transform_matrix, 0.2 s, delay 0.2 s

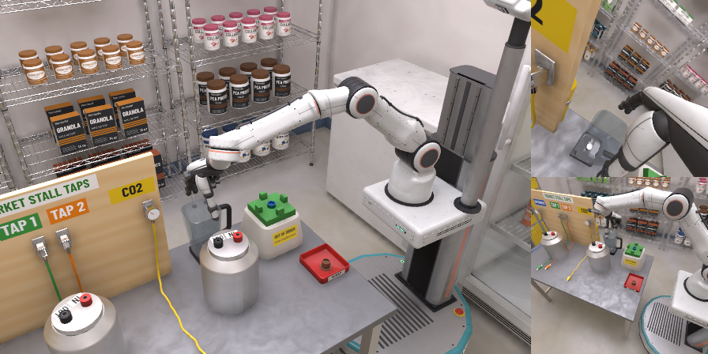R 761 -208 226, 0 0 -100, 8 -100 0, 136, tips 21 -16 175, 34 148 177, 9 149 178, -14 57 94, -30 55 85. Base. Camera 1150 932 1120, -40 -73 -56, -88 48 0
matrix: 0.997 0.082 0.003 0.761 0.082 -0.997 -0.001 -0.208 0.003 0.002 -1.000 0.226; gripper: 0.136; thumb: 0.021 -0.016 0.175; index: 0.034 0.148 0.177; middle: 0.009 0.149 0.178; ring: -0.014 0.057 0.094; little: -0.030 0.055 0.085
base: 0.000 0.000 0.000

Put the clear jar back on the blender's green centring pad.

matrix: 0.997 0.082 0.004 0.757 0.082 -0.997 -0.001 -0.209 0.004 0.002 -1.000 0.199; gripper: 0.118; thumb: 0.021 0.000 0.177; index: 0.034 0.136 0.178; middle: 0.009 0.137 0.178; ring: -0.014 0.058 0.093; little: -0.030 0.056 0.084
